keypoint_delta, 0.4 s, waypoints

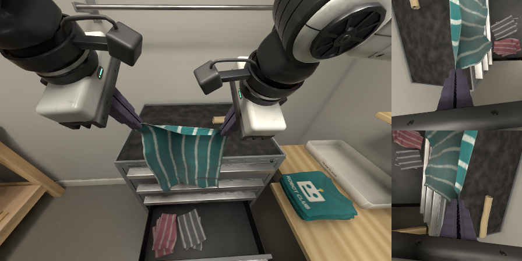R 79 218 262, -8 88 47, -5 -48 88, 3. L -144 186 251, 3 88 48, 4 47 -88, 2. Base. Head -3 40. Camera 1381, 0 64 77, 100 0 0

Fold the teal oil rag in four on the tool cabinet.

R498506540503503494502499502 L498506542498501496498497504 B500500500
